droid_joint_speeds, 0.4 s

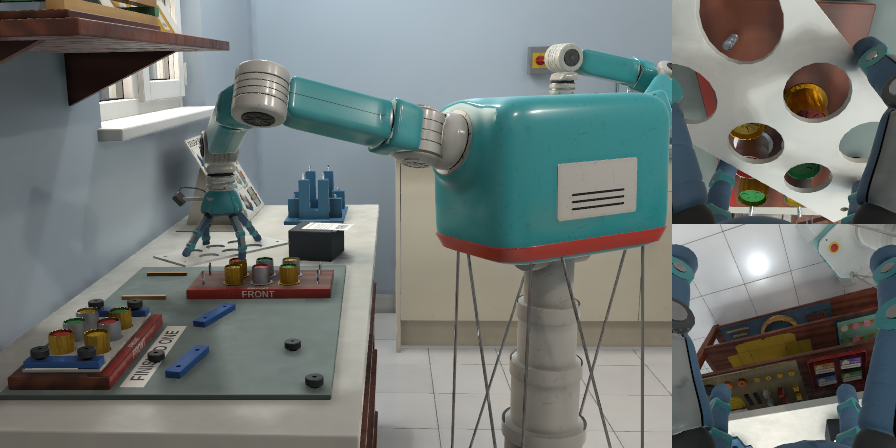R joints 80 81 -42 138 119 -101 -9, 281 -266 257, 0 0 -100, 0 100 0, 126, tips 0 -73 123, 72 0 123, 0 72 123, -72 0 123. L joints 76 110 -95 105 -77 66 26, 334 577 94, 1 0 -100, 95 32 1, 109, tips 0 62 124, 91 0 113, 0 -61 124, -91 0 113. Torso joints 399. Base. Camera -1173 1026 457, 89 -42 -20, -43 -90 -2

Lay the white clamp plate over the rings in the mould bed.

[0.00, 0.00, 0.00, 0.00, 0.00, 0.00, 0.00, 0.00, 0.000, 0.000, 0.000, 0.000, 0.000, 0.000, 0.000, 0.000, 0.000, 0.000, 0.000, 0.000, -0.14, 0.15, 0.05, 0.66, -0.27, -0.16, -1.14, 0.25, 0.000, 0.000, 0.000, 0.000, 0.000, 0.000, 0.000, 0.000, 0.000, 0.000, 0.000, 0.000, 0.000, 0.000, 0.000, 0.000]
